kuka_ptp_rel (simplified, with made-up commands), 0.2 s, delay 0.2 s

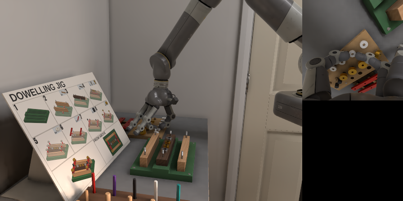R joints 25 40 -13 105 8 41 -83, 509 -310 887, 5 2 -100, 93 37 5, 12, tips 0 -19 159, 30 121 160, 0 17 161, -30 119 162. Torso joints 798. Base. Camera 743 673 1243, -20 -95 -23, -98 20 2

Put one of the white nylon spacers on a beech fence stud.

PTP_REL {A1 -0.25, A2 -0.88, A3 -0.28, A4 0.03, A5 -0.64, A6 1.00, A7 0.08}
GRIP(0.0)
SET_thumb({thumb_x 0.0, thumb_y 1.0, thumb_z -0.2})
SET_index({index_x 0.0, index_y -1.7, index_z 0.3})
SET_middle({middle_x 0.0, middle_y -1.1, middle_z 0.5})
SET_ring({ring_x 0.0, ring_y -1.6, ring_z 1.4})
